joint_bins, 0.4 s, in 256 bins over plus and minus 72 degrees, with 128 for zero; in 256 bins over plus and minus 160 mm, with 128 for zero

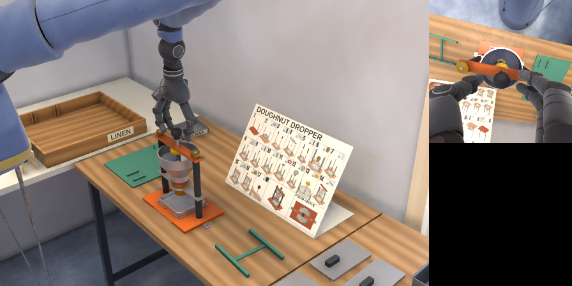R joints 112 39 -126 126 -62 2 78, 606 -191 291, 0 2 -100, -7 100 2, 69, tips 0 -47 177, 15 45 178, -15 45 178. Torso joints 888. Base. Camera -269 -1366 1036, 58 66 -48, 74 -67 -3

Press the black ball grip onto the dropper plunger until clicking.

130 129 129 129 126 130 129 117 128 128 128 128 128 128 128 128 128 128 128 128 128
